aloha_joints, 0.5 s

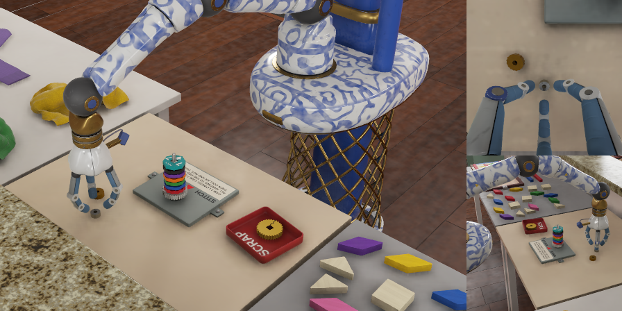R joints 5 67 -5 55 5 58 -70, 674 -80 39, 0 0 -100, 50 87 0, 36, tips 0 -26 147, 22 13 147, -22 13 147. Torso joints 489. Base. Camera 1387 925 980, -62 -54 -56, -66 75 2
[0.093, 1.165, -0.080, 0.958, 0.087, 1.020, -1.221, 0.25, 0.000, -0.026, 0.147, 0.022, 0.013, 0.147, -0.022, 0.013, 0.147, 0.489, 0.000, 0.000, 0.000]

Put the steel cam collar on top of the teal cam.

[0.094, 1.181, -0.077, 0.956, 0.085, 0.999, -1.228, 0.25, 0.000, -0.026, 0.147, 0.023, 0.013, 0.146, -0.022, 0.013, 0.147, 0.489, 0.000, 0.000, 0.000]
